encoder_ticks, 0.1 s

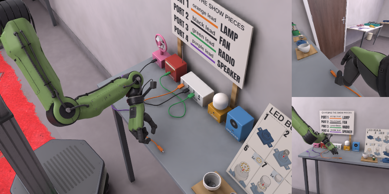R joints -11 44 96 -110 163, 281 -561 53, 20 -51 -84, -90 -43 5, 12, tips 17 28 107, 17 66 108, 6 44 74, -10 40 66. Torso joints 824. Base. Camera -163 -1194 1127, 38 55 -74, 76 -64 -8
1921,2545,3137,792,3907,12,17,28,107,17,66,108,6,44,74,-10,40,66,824,0,0,2048

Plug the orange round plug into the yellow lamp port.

1947,2522,3090,801,3907,12,17,27,106,17,66,108,6,44,74,-10,41,67,824,0,0,2048
